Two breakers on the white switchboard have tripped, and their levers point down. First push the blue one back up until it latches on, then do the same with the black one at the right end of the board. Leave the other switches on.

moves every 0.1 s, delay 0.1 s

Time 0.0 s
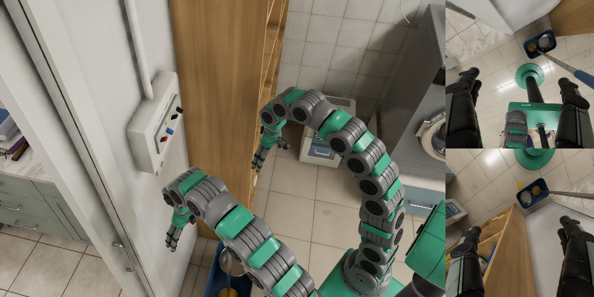C551 R541775464500600500433500426126t500425646i512574647m488574647e587698421 L469775385500600500567500574126t500575645i512426647m488426647e513699340

hold
R494494499499502505500
R486485497498505512500
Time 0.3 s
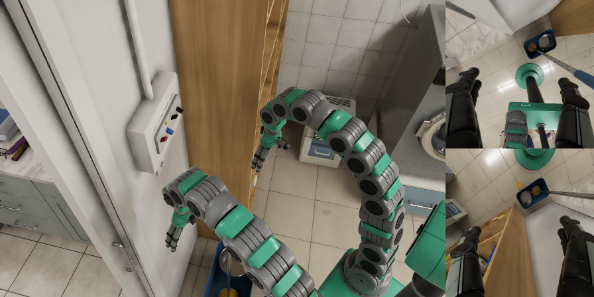C551 R540774463499600500432499426126t500425646i512574647m488574647e587698421 L469775385500600500567500574126t500575645i512426647m488426647e513699340

R478477495498507517500
R472472493498507518500
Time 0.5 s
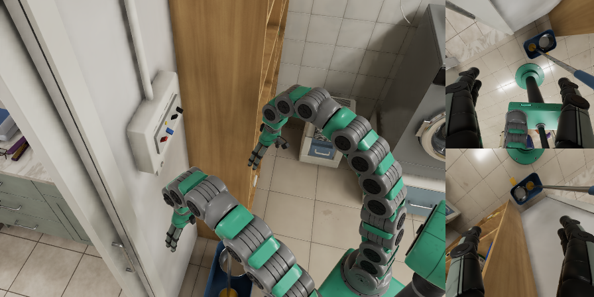C551 R536770463488599498430491430126t500425646i512574647m488574647e590697422 L469775385500600500567500574126t500575645i512426647m488426647e513699340

R470471491497507518500
R469470491497507519500
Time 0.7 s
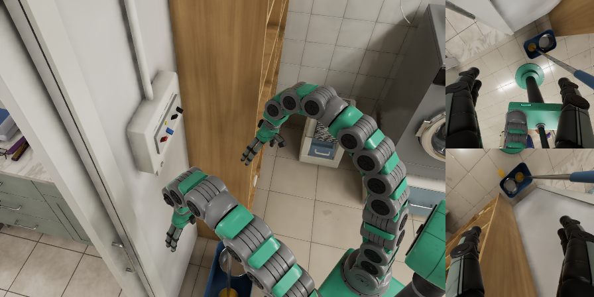C551 R531766461479598498428483433126t500425646i512574647m488574647e594696422 L469775385500600500567500574126t500575645i512426647m488426647e513699340

R469471491497507519500
R470472490497507519500
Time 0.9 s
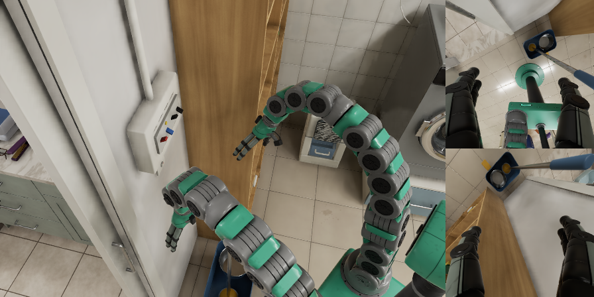C551 R522757459462592497428468438126t500425646i512574647m488574647e597695421 L469775385500600500567500574126t500575645i512426647m488426647e513699340

R471472491497507519500
R472471491497507519500
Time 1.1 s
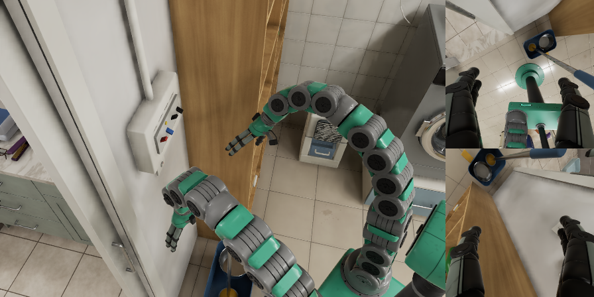C551 R516751457450586497430457443126t500425646i512574647m488574647e600694421 L469775385500600500567500574126t500575645i512426647m488426647e513699340

R472471491498508519500
R473472491498508519500
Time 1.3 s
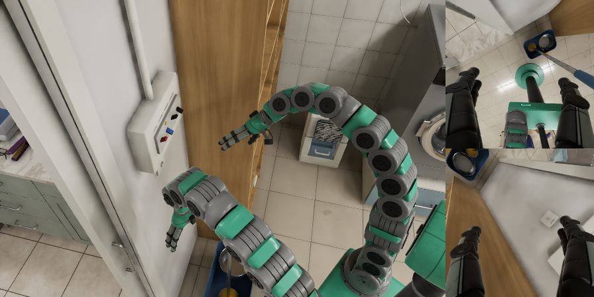C551 R509744455438579498433446448126t500425646i512574647m488574647e603694420 L469775385500600500567500574126t500575645i512426647m488426647e513699340

R473474490497507519500
R474475490497507519500
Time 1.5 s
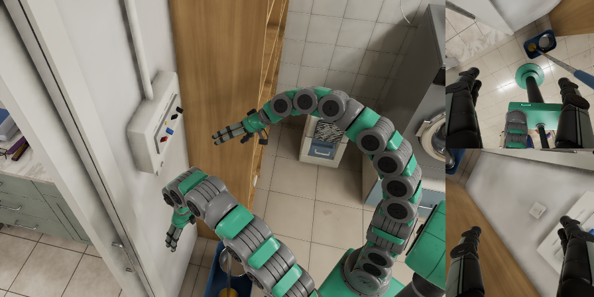C551 R503738453428570500438437453126t500425646i512574647m488574647e605693418 L469775385500600500567500574126t500575645i512426647m488426647e513699340

R474475490498507519500
R475475490498507519500
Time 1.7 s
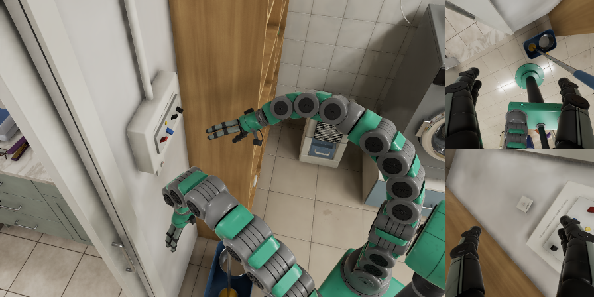C551 R497732451420559503445428458126t500425646i512574647m488574647e607694416 L469775385500600500567500574126t500575645i512426647m488426647e513699340

R475475489497508519500
R476476489497508519500
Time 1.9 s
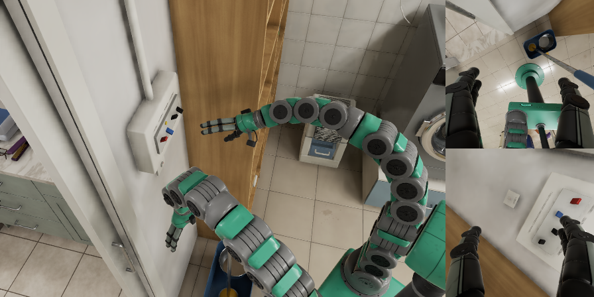C551 R491726448412548506454420462126t500425646i512574647m488574647e608694415 L469775385500600500567500574126t500575645i512426647m488426647e513699340

R476479489498507519500
R476478489498507519500
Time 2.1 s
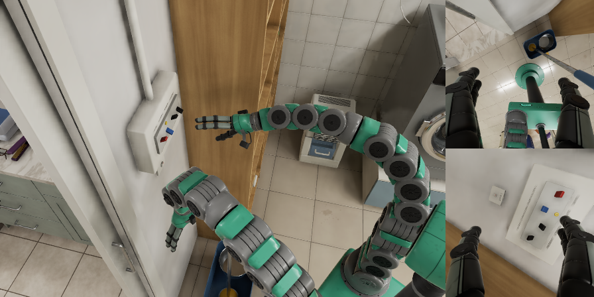C551 R487722447408539509461415466126t500425646i512574647m488574647e608695413 L469775385500600500567500574126t500575645i512426647m488426647e513699340

R476478488498508519500
R476480488498508519500
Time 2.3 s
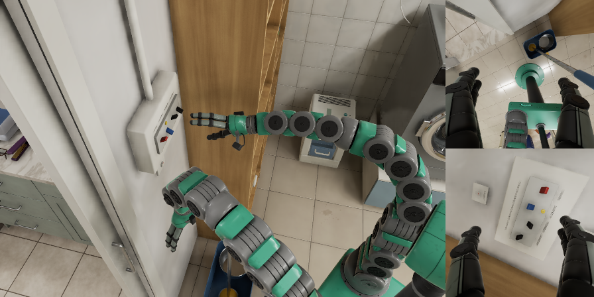C551 R482716445404526513471409469126t500425646i512574647m488574647e607697413 L469775385500600500567500574126t500575645i512426647m488426647e513699340

R479482489498508519500
R483484490498508519500
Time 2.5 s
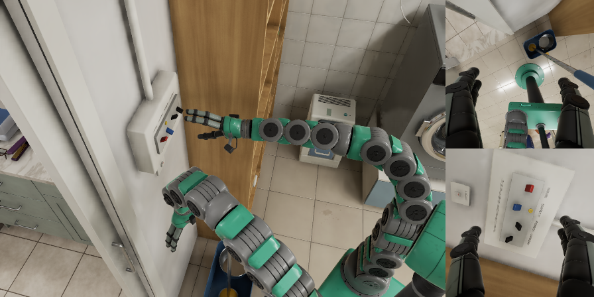C551 R475710442402510519485405473126t500425646i512574647m488574647e605699413 L469775385500600500567500574126t500575645i512426647m488426647e513699340

R490491493498506514500
R495497495499503507500
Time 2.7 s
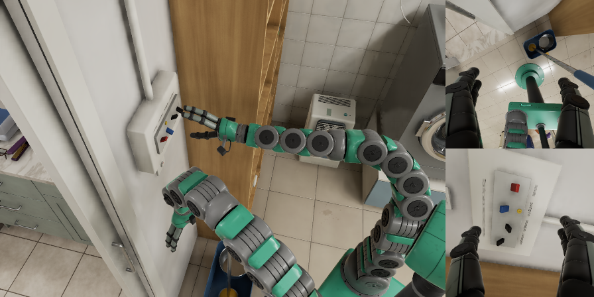C551 R472707440403498524496403476126t500425646i512574647m488574647e603703415 L469775385500600500567500574126t500575645i512426647m488426647e513699340

hold
R500500500
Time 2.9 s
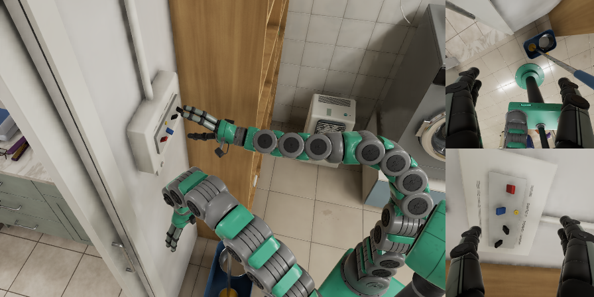C551 R471706439403495526499403477126t500425646i512574647m488574647e602705416 L469775385500600500567500574126t500575645i512426647m488426647e513699340

hold
R494500498500501502500
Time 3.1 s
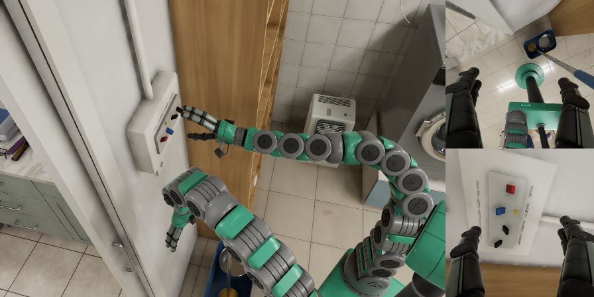C551 R472706439404495526499403477126t500425646i512574647m488574647e602705416 L469775384500600500567500574126t500575645i512426647m488426647e513699340

R483499495500503506500
R478499494499504508500e475518508
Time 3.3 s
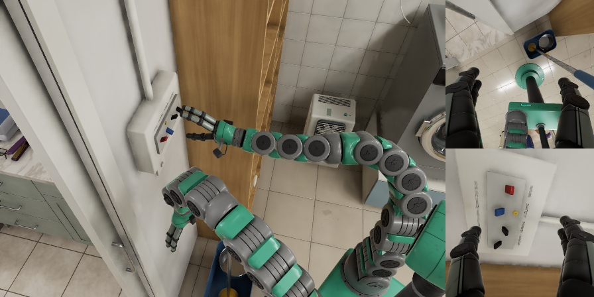C551 R470706439404493527501403477126t500425646i512574647m488574647e601705416 L469775385500600500567500574126t500575645i512426647m488426647e513699340

R480499494498504509500e475520508
R484500495499503507500e479515504
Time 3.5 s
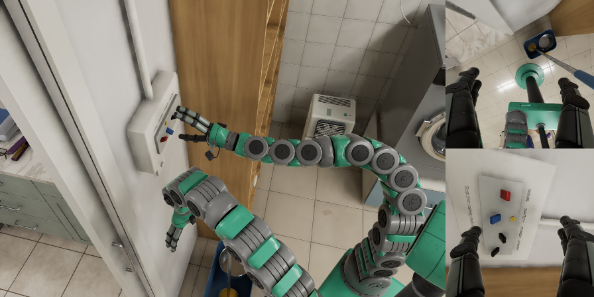C551 R465706438405487530506403478126t500425646i512574647m488574647e595709418 L469775385500600500567500574126t500575645i512426647m488426647e513699340

R487500498e484508500
R490498501e490501498
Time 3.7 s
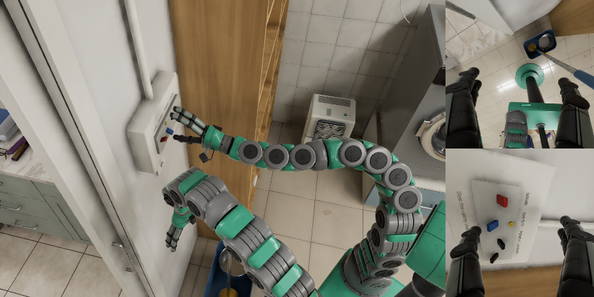C551 R462705437407483531510403478126t500425646i512574647m488574647e591712418 L469775385500600500567500574126t500575645i512426647m488426647e513699340

R494493501
R498490500
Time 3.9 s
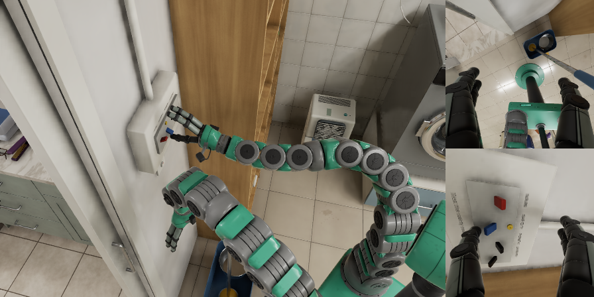C551 R460705437407483532510403478126t500425646i512574647m488574647e588712418 L469775385500600500567500574126t500575645i512426647m488426647e513699340

R501488499
R502486499
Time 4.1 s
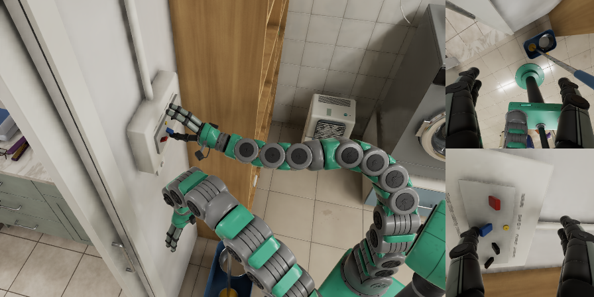C551 R459702437407483532510403478126t500423645i512574647m488574647e588711417 L469775385500600500567500574126t500575645i512426647m488426647e513699340

R502487499t500503501
R502491499500500501500
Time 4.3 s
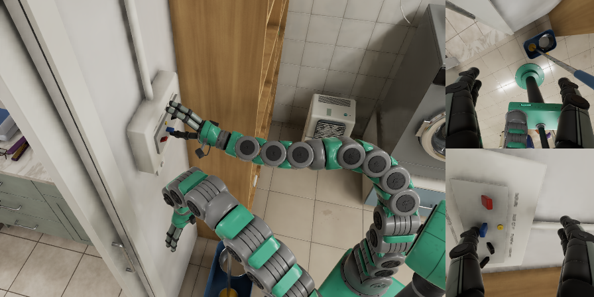C551 R460699437407483532510403478126t500424645i512574647m488574647e588709415 L469775385500600500567500574126t500575645i512426647m488426647e513699340

Rt500501500
hold
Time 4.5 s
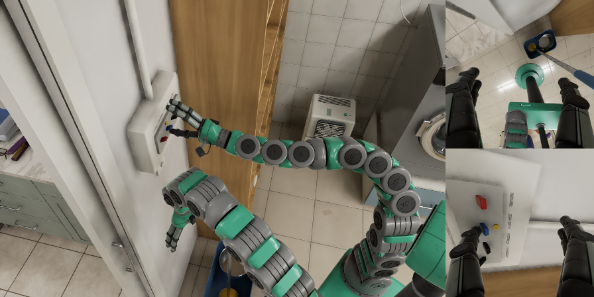C551 R460698437407483532511403478126t500426646i512574647m488574647e589707414 L469775385500600500567500574126t500575645i512426647m488426647e513699340

R500499500t500499500
hold
hold
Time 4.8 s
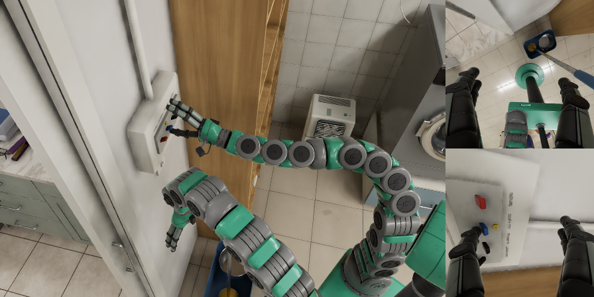C551 R460698437407483532511403478126t500425645i512574647m488574647e589707414 L469775385500600500567500574126t500575645i512426647m488426647e513699340

R502506505
R505514512
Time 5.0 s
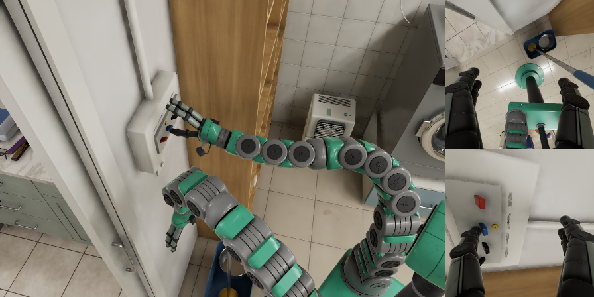C551 R460697437407483532511403478126t500425645i512574647m488574647e589707414 L469775385500600500567500574126t500575645i512426647m488426647e513699340

R508517522
R510517532
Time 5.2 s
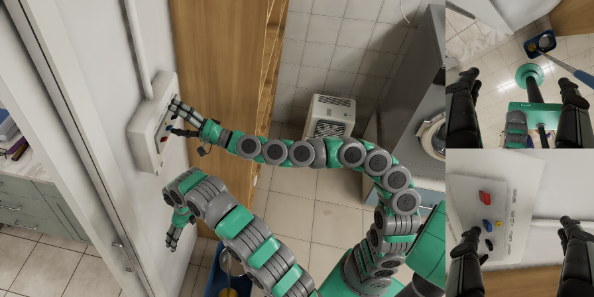C551 R461700439407482532511403478126t500425645i512574647m488574647e590710417 L469775385500600500567500574126t500575645i512426647m488426647e513699340

R509514538
R507509540
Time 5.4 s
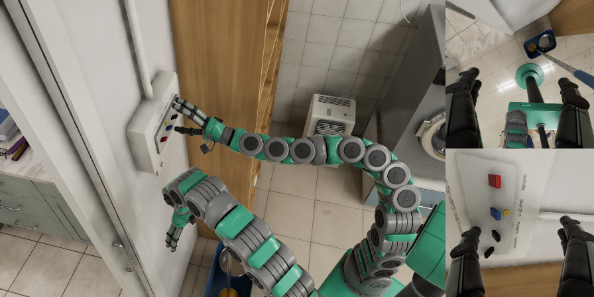C551 R464704446407482532511403478126t500425645i512574647m488574647e592714424 L469775385500600500567500574126t500575645i512426647m488426647e513699340

R504503533
R501499522
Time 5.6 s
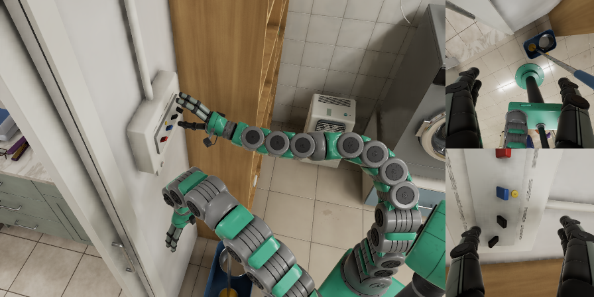C551 R465706455407482532511403478126t500425645i512574647m488574647e593718430 L469775384500600500567500574126t500575645i512426647m488426647e513699340

R500496512
R500491505
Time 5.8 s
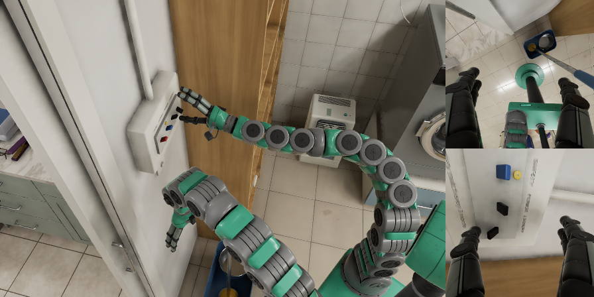C551 R465706460407483532511403478126t500425645i512574647m488574647e593719433 L469775385500600500567500574126t500575645i512426647m488426647e513699340

R500488502
R501487500
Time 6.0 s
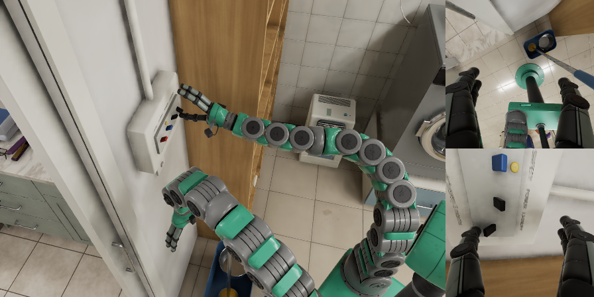C551 R465704461407483532511403478126t500425645i512574647m488574647e593718432 L469775385500600500567500574126t500575645i512426647m488426647e513699340

R502486500
R502486500t500503501
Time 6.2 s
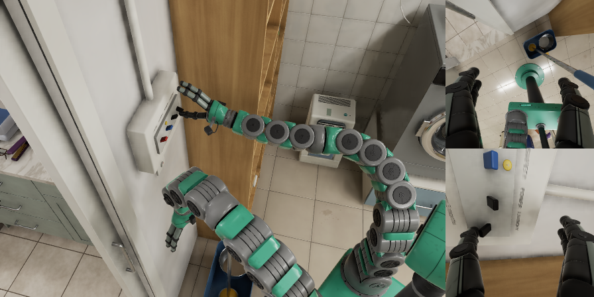C551 R465702461407483532510403478126t500423645i512574647m488574647e593716431 L469775385500600500567500574126t500575645i512426647m488426647e513699340

R502491500
Rt500501500
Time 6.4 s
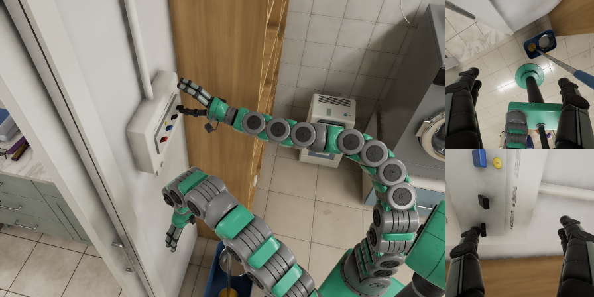C551 R466699461407483532510403478126t500424645i512574647m488574647e593714430 L469775385500600500567500574126t500575645i512426647m488426647e513699340

hold
R500499499
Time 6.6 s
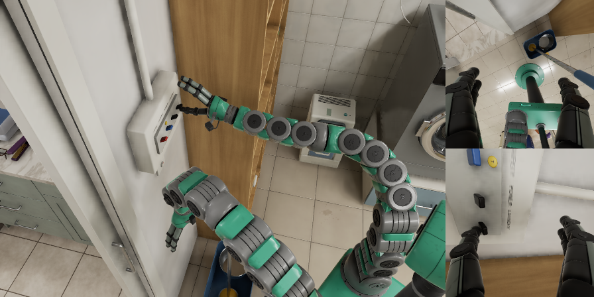C551 R466697461407483532511403478126t500425645i512574647m488574647e593713429 L469775385500600500567500574126t500575645i512426647m488426647e513699340

hold
R509502498
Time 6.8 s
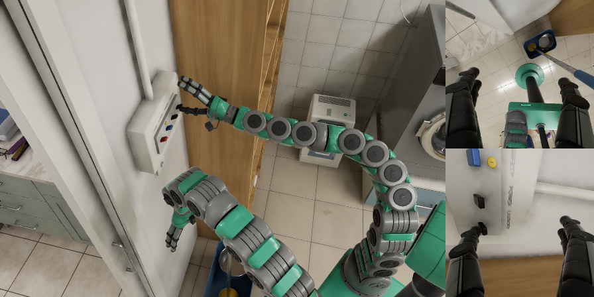C551 R466697461407483532511403478126t500425645i512574647m488574647e593713429 L469775385500600500567500574126t500575645i512426647m488426647e513699340

R523504496
R537505495
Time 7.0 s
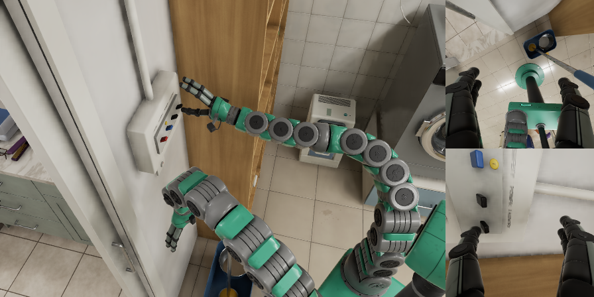C551 R469698460407482532511403478126t500425645i512574647m488574647e595713429 L469775385500600500567500574126t500575645i512426647m488426647e513699340

R546508493e548505506
R550508492e552507504
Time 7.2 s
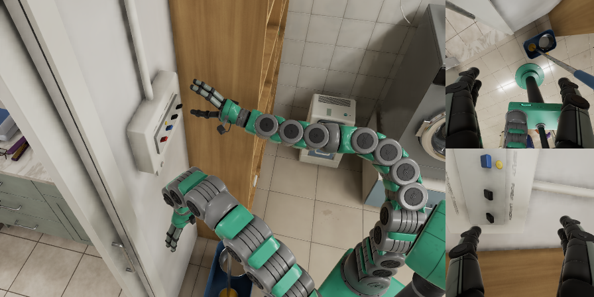C551 R478699459407482532511403478126t500425645i512574647m488574647e603713430 L469775385500600500567500574126t500575645i512426647m488426647e513699340

R549508492e551506500
R537505494
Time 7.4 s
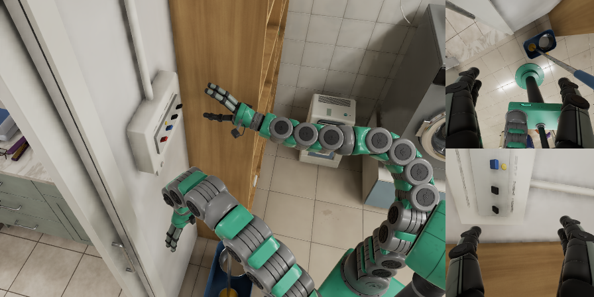C551 R489701458407482532511403478126t500425645i512574647m488574647e614715431 L469775385500600500567500574126t500575645i512426647m488426647e513699340

R516502498
hold
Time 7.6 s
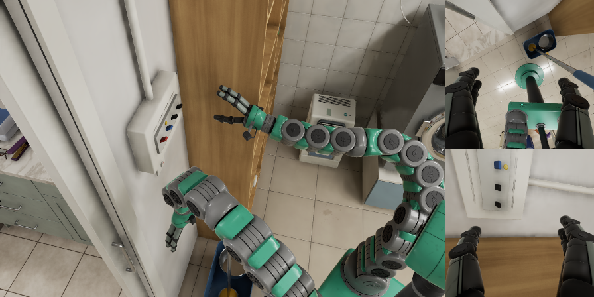C551 R496702456407482532511403478126t500425645i512574647m488574647e623716431 L469775384500600500567500574126t500575645i512426647m488426647e513699340

hold
hold
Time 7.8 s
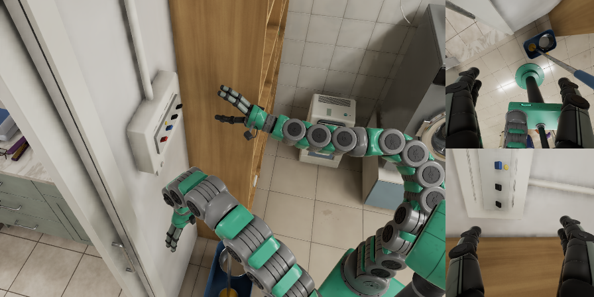C551 R496702457407482532511403478126t500425645i512574647m488574647e624716431 L469775384500600500567500574126t500575645i512426647m488426647e513699340

hold
hold
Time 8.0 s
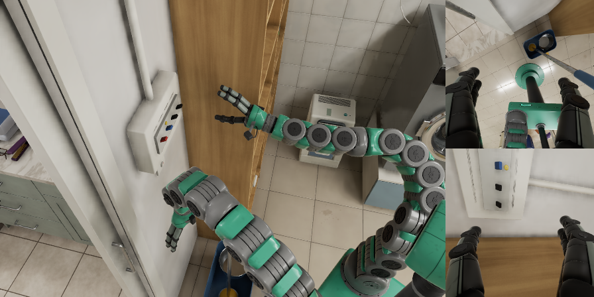C551 R496702457407483532511403478126t500425645i512574647m488574647e624716431 L469775384500600500567500574126t500575645i512426647m488426647e513699340

hold
hold
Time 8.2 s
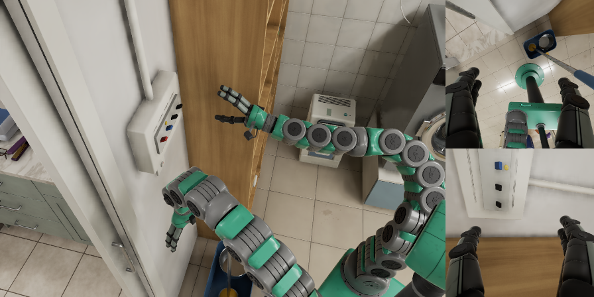C551 R496702457407483532511403478126t500425645i512574647m488574647e624716431 L469775384500600500567500574126t500575645i512426647m488426647e513699340

hold
hold
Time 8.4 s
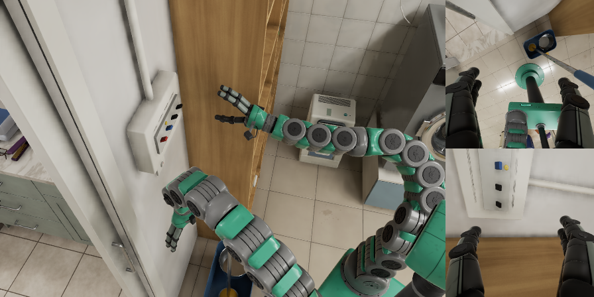C551 R496702457407483532511403478126t500425645i512574647m488574647e624716431 L469775385500600500567500574126t500575645i512426647m488426647e513699340

hold
hold
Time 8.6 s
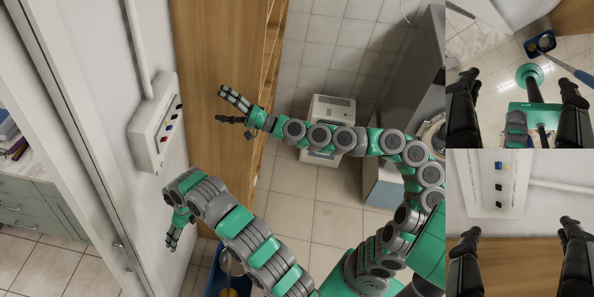C551 R496702457407483532511403478126t500425645i512574647m488574647e624716431 L469775385500600500567500574126t500575645i512426647m488426647e513699340

done
